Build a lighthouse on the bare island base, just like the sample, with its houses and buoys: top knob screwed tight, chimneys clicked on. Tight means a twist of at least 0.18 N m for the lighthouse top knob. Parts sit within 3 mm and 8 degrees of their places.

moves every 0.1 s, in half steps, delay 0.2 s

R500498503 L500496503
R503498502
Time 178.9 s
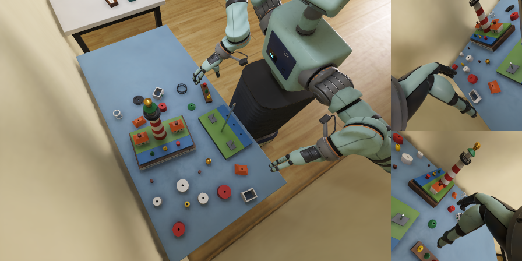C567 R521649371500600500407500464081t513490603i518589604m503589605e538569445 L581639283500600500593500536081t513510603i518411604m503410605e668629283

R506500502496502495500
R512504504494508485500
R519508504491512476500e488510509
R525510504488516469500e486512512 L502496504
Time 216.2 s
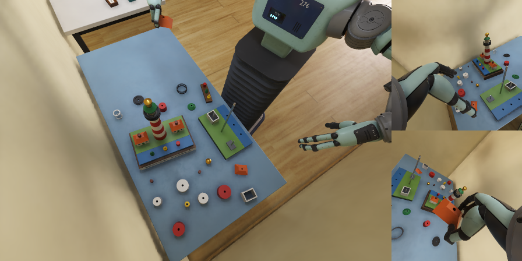C567 R475606392500600499498499400024t514514591i513564591m505537557e484580486 L586605293477590537585500552081t513510603i518411604m503410605e682581317

E495513
E485539
E472570
Rt499502499 E464592
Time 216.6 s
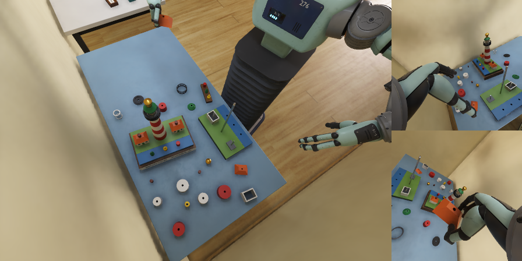C567 R475605393500600500498500400024t514514591i513564591m505537557e484580486 L586605293477590537585500552081t513510603i518411604m503410605e682581317

E463594
E471573
hold
hold
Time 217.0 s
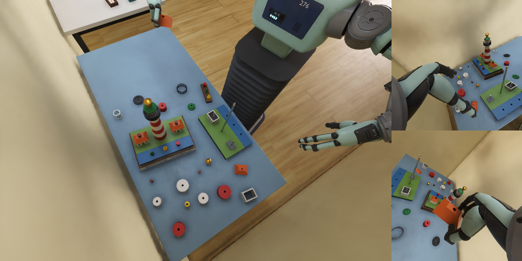C567 R475605392500600500498500400024t513514591i513565591m505537557e484580486 L586605293477590537585500552081t513510603i518411604m503410605e682581317

hold
hold
hold
hold
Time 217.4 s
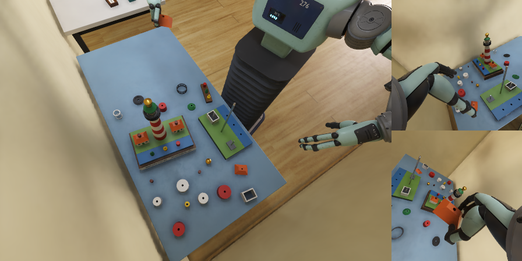C567 R475605392500600500498500400024t513514590i513565591m505537557e484580486 L586605293477590537585500552081t513510603i518411604m503410605e682581317

hold
R515514495500508500500
R528536487500516500500
R542556479500522500500
R552570472501528498500
R555576471500530500500t500503500i500496499m500500499
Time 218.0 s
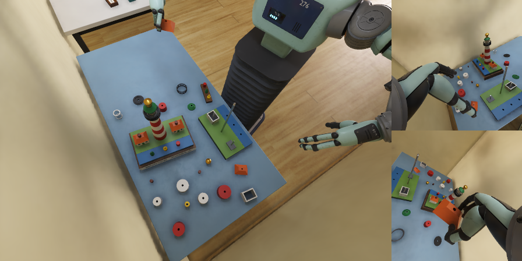C567 R478609391500600500492500400024t513514590i513565591m505537557e484581485 L586605293477590537585500552081t513510603i518411604m503410605e682581317

R555576471500532500500i501496499
R555576471498532499500m500500498
R556576469498532499500t501504499i501496499
R558578470500532500500
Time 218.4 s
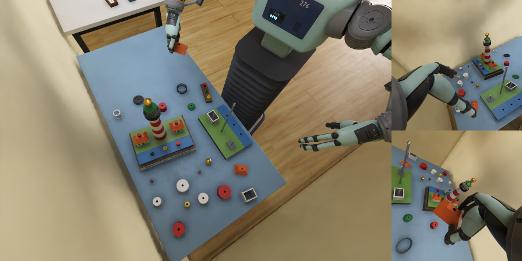C567 R490627384500600501470501405024t513514591i513564591m505537556e481587479 L586605293477590537585500552081t513510603i518411604m503410605e682581317

R558578470500532500500i500496499e496572422
R558578470498532499500
R557580471498532499500 L501498503
R557580471500532500500
